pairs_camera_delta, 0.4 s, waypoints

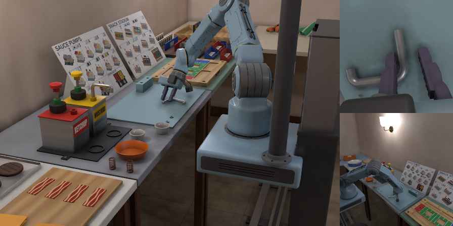R -1 -61 1927, -35 92 -17, -82 -21 54, 27. Base. Camera 688, -1 -93 -38

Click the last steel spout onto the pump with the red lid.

position x=+0 y=+0 z=+0 rotation rx=+0.0 ry=-0.2 rz=-0.1 grip=-27 | base forward=+0 left=+0 turn_left=+0.0
